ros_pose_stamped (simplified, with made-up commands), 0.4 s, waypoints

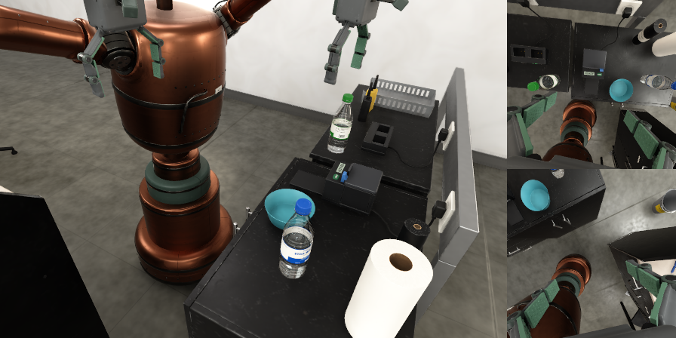R 354 -368 1154, 0 0 -100, 0 -100 0, 138. L 687 -2 1168, 0 0 -100, 0 -100 0, 138. Camera 958 -736 1423, -47 66 -59, 79 61 4
right_pose: {position: {x: 0.3536, y: -0.3684, z: 1.1539}, orientation: {x: -1.000, y: 0.000, z: 0.000, w: 0.000}}
right_gripper: {position: 0.1380}
left_pose: {position: {x: 0.6865, y: -0.0023, z: 1.1676}, orientation: {x: -1.000, y: 0.000, z: 0.000, w: 0.000}}
left_gripper: {position: 0.1380}

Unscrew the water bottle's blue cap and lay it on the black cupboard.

right_pose: {position: {x: 0.3642, y: -0.3668, z: 1.1525}, orientation: {x: -0.998, y: 0.065, z: 0.000, w: 0.000}}
right_gripper: {position: 0.0980}
left_pose: {position: {x: 0.6867, y: -0.0050, z: 1.1593}, orientation: {x: -1.000, y: 0.005, z: -0.013, w: -0.001}}
